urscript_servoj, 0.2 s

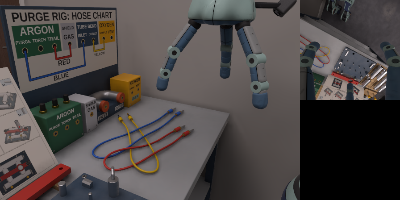R joints -53 -9 104 -8 79 -36, 223 264 311, 0 0 -100, 0 100 0, 142, tips 0 -82 147, 71 41 147, -71 41 147. Torso joints 235. Base. Camera 142 628 419, 44 -82 -36, -88 -48 2
servoj([-0.9277, -0.1493, 1.8118, -0.1322, 1.3834, -0.6240])
rq_move(0)
set_thumb([0.000, -0.082, 0.147])
set_index([0.071, 0.041, 0.147])
set_middle([-0.071, 0.041, 0.147])
set_torso([0.235])
set_base([0.000, 0.000, 0.0000])

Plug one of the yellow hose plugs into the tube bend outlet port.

servoj([-0.9331, -0.1519, 1.7965, -0.1416, 1.3952, -0.6198])
set_torso([0.212])
set_base([0.000, 0.000, -0.0001])
